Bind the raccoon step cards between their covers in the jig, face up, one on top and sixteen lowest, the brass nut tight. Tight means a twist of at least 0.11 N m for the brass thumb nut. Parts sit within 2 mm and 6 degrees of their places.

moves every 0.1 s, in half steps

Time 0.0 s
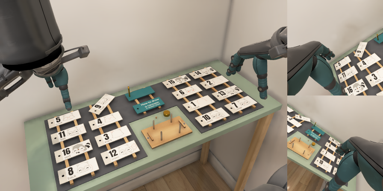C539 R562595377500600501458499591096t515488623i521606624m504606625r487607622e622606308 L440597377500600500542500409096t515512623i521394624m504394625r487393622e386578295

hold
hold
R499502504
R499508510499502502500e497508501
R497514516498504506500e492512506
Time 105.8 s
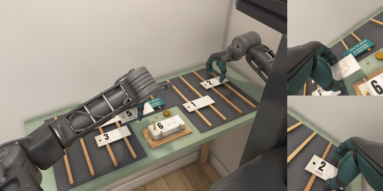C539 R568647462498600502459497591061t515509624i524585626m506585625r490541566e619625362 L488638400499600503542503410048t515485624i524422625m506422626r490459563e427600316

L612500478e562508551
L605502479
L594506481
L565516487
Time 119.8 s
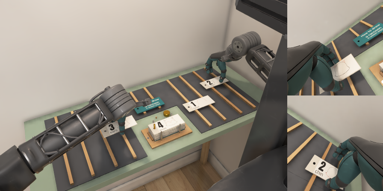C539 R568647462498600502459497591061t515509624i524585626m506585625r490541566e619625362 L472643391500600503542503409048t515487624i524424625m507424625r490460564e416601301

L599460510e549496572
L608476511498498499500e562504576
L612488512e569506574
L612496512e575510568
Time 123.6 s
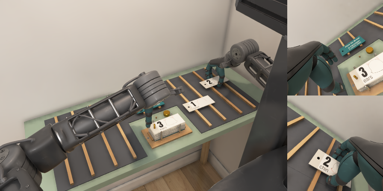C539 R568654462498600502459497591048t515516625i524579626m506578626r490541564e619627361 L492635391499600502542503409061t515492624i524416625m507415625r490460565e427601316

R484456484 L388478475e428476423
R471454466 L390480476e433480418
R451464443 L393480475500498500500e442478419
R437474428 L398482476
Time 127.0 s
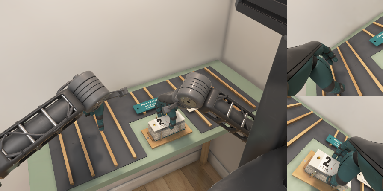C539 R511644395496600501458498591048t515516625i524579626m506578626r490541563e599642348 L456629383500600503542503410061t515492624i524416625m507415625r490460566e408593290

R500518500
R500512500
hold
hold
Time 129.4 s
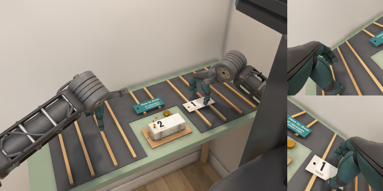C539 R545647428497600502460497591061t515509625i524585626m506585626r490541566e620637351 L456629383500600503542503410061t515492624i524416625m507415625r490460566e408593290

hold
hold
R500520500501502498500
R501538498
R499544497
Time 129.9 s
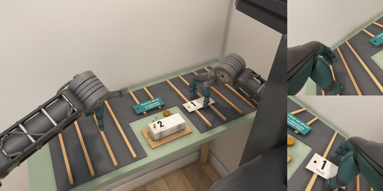C539 R545651428498600502460497592061t515509625i524585626m506585626r490541566e620638350 L456629383500600503542503410061t515492624i524416625m507415625r490460566e408593290

R499532497
R500518500
hold
hold
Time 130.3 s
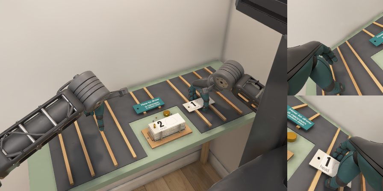C539 R545655428498600502461497592061t515509625i524585626m506585626r490541566e621639348 L456629383500600503542503410061t515492624i524416625m507415625r490460566e408593290

hold
Rt500510500i500489500m500488500
hold
Rt500510500i500490500m500489500
Rt500499499i500499499m500499499
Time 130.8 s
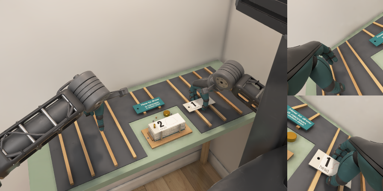C539 R545655428498600502461497592046t515514625i524576626m506576626r490541566e621639348 L456629383500600503542503410061t515492624i524416625m507415625r490460566e408593290

Rt501501499m500499499r500500499
hold
Ri499499500r500500498
Rt500502500
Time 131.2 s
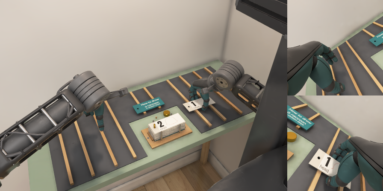C539 R545655428498600502461497592048t515513624i524577625m506576625r490541565e621639348 L456629383500600503542503410061t515492624i524416625m507415625r490460566e408593290

R499492502
R499478502
R493460496
R482446484
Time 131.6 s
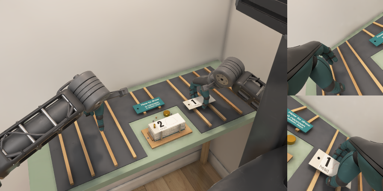C539 R545651428498600502461497592048t515513624i523576625m506576625r490541564e620638350 L456629383500600503542503410061t515492624i524416625m507415625r490460566e408593290

R466442468
R450444453
R435454440500498500500t499502500
R423466430
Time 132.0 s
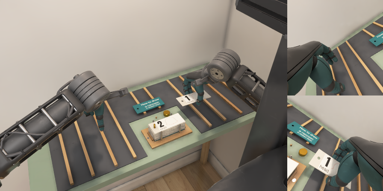C539 R536640419498600502460497592048t515513624i523576625m506576625r490541564e614637353 L456629383500600503542503410061t515492624i524416625m507415625r490460566e408593290

R419480424
R418492422
R421500425498498499500e449506496
R427506431e453506496
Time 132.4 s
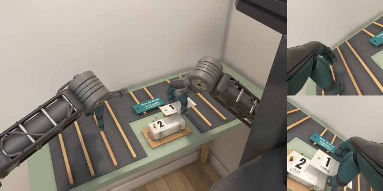C539 R519638403498600502460497591047t514514624i523576625m506576625r490541564e602639352 L456629383499600503542503410061t515492624i524416625m507415625r490460566e408593290

R443510447t500502500i500498500
R465520464
R483520482 L500500500
Rm500498500
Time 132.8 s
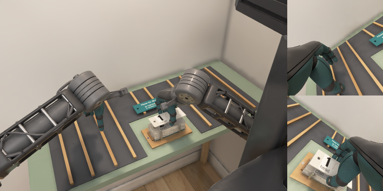C539 R511641395498600502459498591046t514514624i523575625m506576625r490541564e597640350 L456629383500600503542503410061t515492624i524416625m507415625r490460566e408593290

hold
Rm500499500
hold
R502502501504500501500
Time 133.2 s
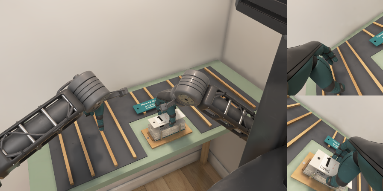C539 R511641395498600502459498591046t514514624i523575625m506575625r490541564e597640350 L456629383500600503542503410061t515492624i524416625m507415625r490460566e408593290

R501506503510498503500
R500508500511498504500
R500510500510498503500
R500510500
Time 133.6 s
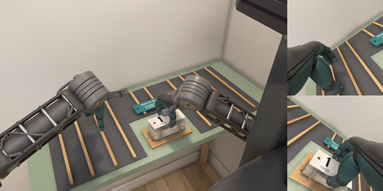C539 R511642396496600508458491590046t514514624i523575625m506575625r490541564e600642349 L456629383500600503542503410061t515492624i524416625m507415625r490460566e408593290

R500510500
R500506500
hold
hold
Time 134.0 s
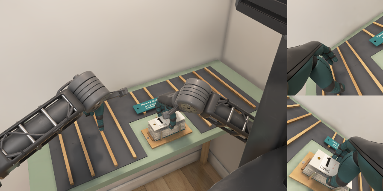C539 R511644396496600509458490590046t514514624i523575625m506575625r490541564e601642348 L456629383500600503542503410061t515492624i524416625m507415625r490460566e408593290

hold
R500506500502502501500
R498512499503502499500
R498516499
R500518500
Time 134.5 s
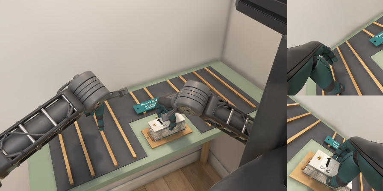C539 R511645396496599510459490591046t514513624i523575625m506575625r490541564e601642348 L456629383500600503542503410061t515492624i524416625m507415625r490460566e408593290

Rt501503500
R500506500
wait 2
R500500500t500503500
R500496500t500501500i500499500
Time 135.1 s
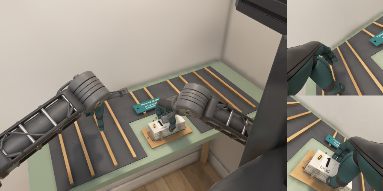C539 R511647396497599510459490591047t514513624i523575625m506575625r490541564e601643347 L456629383500600503542503410061t515492624i524416625m507415625r490460566e408593290

R500484500t500499500i500501500m500501500
R499472504t500497500i500503500m500504500
R492462518t500495500i500506500m500506500
R482462538498500499500t500494500i500508500m500508500r500500501
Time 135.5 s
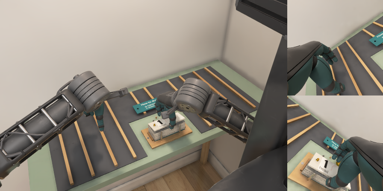C539 R510642397497599510459490591054t514509624i523578625m506579625r490541564e599641349 L456629383500600503542503410061t515492624i524416625m507415625r490460566e408593290

R470474562496500499500i500507500m500506500r500500502e469460545
R462488582494500498500t501502500e473444559
R456498599496502501500t502512501e478432564
R451506617497504503500t502525502e467440551
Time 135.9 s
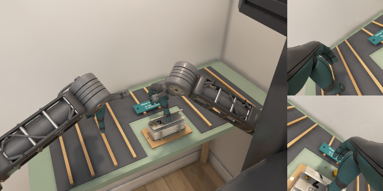C539 R504639409498600505459495591073t515496624i523585625m506585625r490540566e593631360 L457629382500600502542502409061t515492624i524416625m507415625r490460566e408593290

R452520606496502501500e459456529
R464534575496500501500t499504500e455470515
R476538549
R485530533
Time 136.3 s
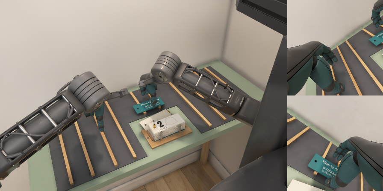C539 R496644426498600501459498591060t515509624i523585625m506585625r490541566e585624364 L456629383499600503542503410061t515492624i524416625m507415625r490460566e408593290

R495520517502500501500
hold
hold
hold
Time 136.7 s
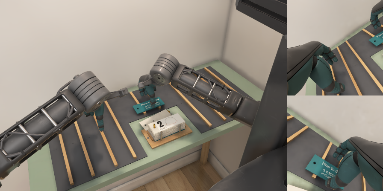C539 R495647428498600502459497591060t515509624i523585625m506585625r490541566e584624364 L456629383500600503542503410061t515492624i524416625m507415625r490460566e408593290

R500518500
R501538498
R501544496
R499532497
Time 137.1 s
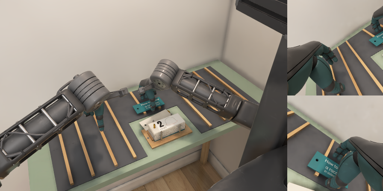C539 R495651428498600502459497591060t515509624i523585625m506585625r490541566e585626362 L456629383500600503542503410061t515492624i524416625m507415625r490460566e408593290

R500518500
hold
hold
hold
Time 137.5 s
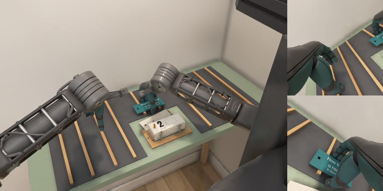C539 R495655428498600502459497591060t515509624i523585625m506585625r490541566e585627362 L456629383500600503542503410061t515492624i524416625m507415625r490460566e408593290

Rt500511500i500488500m500488500
hold
Rt500506500i500493500m500493500
Rt500503499i500501500m500500499r500500499
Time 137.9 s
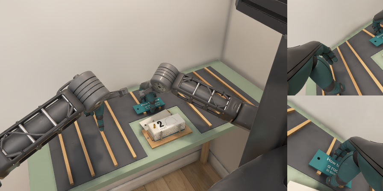C539 R495655428498600502459497591047t515514625i524577626m506577626r490541566e585627362 L456629383500600503542503410061t515492624i524416625m507415625r490460566e408593290

Rr500500497
Rt501506499i500499499m500498499
R500492500i500497500r500500497
R500476500
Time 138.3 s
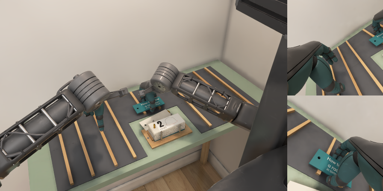C539 R495654428498600502459497591047t515516624i524578625m507578625r490541562e585627362 L456629383500600503542503410061t515492624i524416625m507415625r490460566e408593290

R502458494
R508446480
R519442460
R530444438
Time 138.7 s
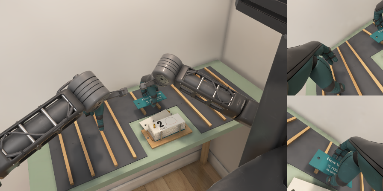C539 R498643423498600503459497591047t515516624i524578626m507578625r490541562e587626363 L456629383500600503542503410061t515492624i524416625m507415625r490460566e408593290

R538454420t500504500r500501499e542516494
R543470404
R545486403
R544500407
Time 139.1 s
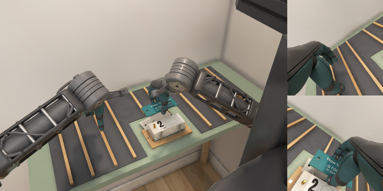C539 R505637406497600503459496591047t515515624i524577626m507577625r490542561e596631360 L456629383500600503542503409061t515492624i524416625m507415625r490460566e408593290

R536510425
R521520452
R510520476
hold
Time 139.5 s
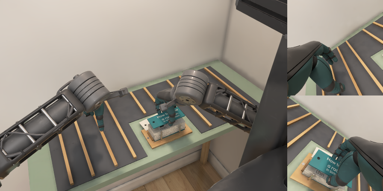C539 R511641395498600503459497591047t515515624i524577626m507577625r490542561e601635356 L456629383500600503542503410061t515492624i524416625m507415625r490460566e408593290

R501504498498498499500
hold
hold
R504502501499500504500
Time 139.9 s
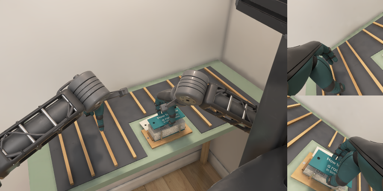C539 R511641395498600502459497591047t515515624i524577626m507577625r490542561e602636356 L456629383500600503542503410061t515492624i524416625m507415625r490460566e408593290

R504506499498498508500
R504510499498498508500
R503512499
R500508500
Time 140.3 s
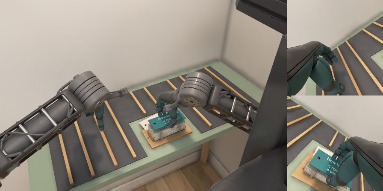C539 R511643395494600501458497591047t515515624i524577626m507577625r490542561e604637354 L456629383500600503542503409061t515492624i524416625m507415625r490460566e408593290

hold
hold
hold
R500496500
R500490500
